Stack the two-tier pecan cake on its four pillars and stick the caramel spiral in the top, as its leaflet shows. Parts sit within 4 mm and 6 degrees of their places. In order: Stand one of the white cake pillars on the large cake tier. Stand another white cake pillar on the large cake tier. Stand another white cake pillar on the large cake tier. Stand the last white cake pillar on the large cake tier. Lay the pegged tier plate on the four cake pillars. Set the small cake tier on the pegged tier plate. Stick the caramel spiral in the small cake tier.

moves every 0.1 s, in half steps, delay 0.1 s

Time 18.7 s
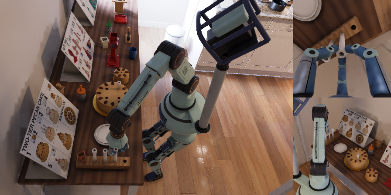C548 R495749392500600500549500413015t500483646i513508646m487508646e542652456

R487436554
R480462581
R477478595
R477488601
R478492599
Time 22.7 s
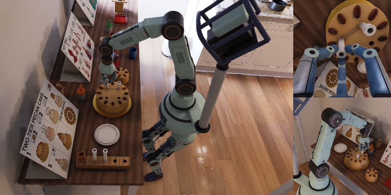C548 R471751502500600500549500413015t500483646i513507645m487507646e544642494

R500510500
hold
hold
Rt500506497i494495497m507495496
R500498500t500501500i499500500m501500500
R500496500t500498500i502501500m498501500
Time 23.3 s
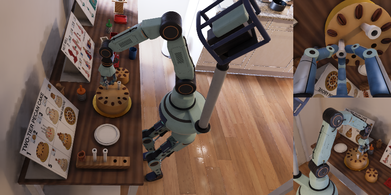C548 R471754502500600500549500413015t500483646i513507646m487507646e543643495

R499492498t500496500i503502500m496502500
R501474491t500489500i510506500m489506500
R502458478t500487500i512507500m488507500
R506464448t500492500
R510478421
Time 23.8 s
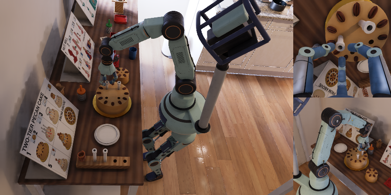C548 R471748499500600500548500413036t500472646i522512646m478512646e546641494

R511490408
R511500401i500500501m500501501
R511502401
R510502399
R512502399
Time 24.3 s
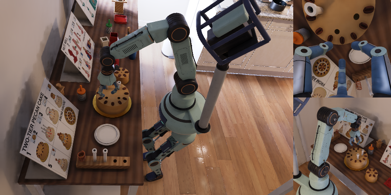C548 R474745475500600501549501413046t500469646i527515647m473516647e548641488

R511502401
R512502399
R510502399
R510504399
R511502401498500501500
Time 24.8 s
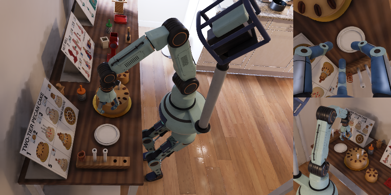C548 R477746447500600501548501413045t500469646i526515647m473516647e545643481

R512502399
R512502399
R510502399
R510502399
R510502399
